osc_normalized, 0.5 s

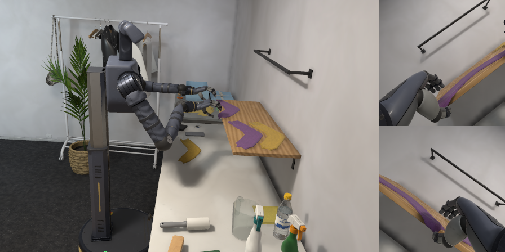R 585 -29 450, 78 2 -62, 62 2 78, 47, tips 15 16 124, 21 78 126, 4 78 125, -13 78 122, -28 80 109. L 631 268 449, 73 -27 -63, -58 23 -78, 48, tips 15 -15 124, 21 -78 126, 4 -79 126, -13 -79 122, -28 -81 110. Base. Camera 77 -1829 1042, 18 92 -35, 98 -17 6

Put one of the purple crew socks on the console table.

[-0.013, 0.007, -0.092, 0.001, -0.070, 0.004, -0.36, 0.000, -0.043, 0.000, 0.000, 0.040, 0.000, 0.000, 0.040, 0.000, 0.000, 0.046, 0.000, 0.003, 0.024, 0.000, -0.011, 0.005, -0.087, -0.032, -0.065, 0.001, -0.36, 0.000, 0.037, 0.000, 0.000, -0.040, 0.000, 0.000, -0.040, 0.000, 0.000, -0.041, 0.000, 0.000, -0.031, -0.003, 0.000, 0.000, 0.000]
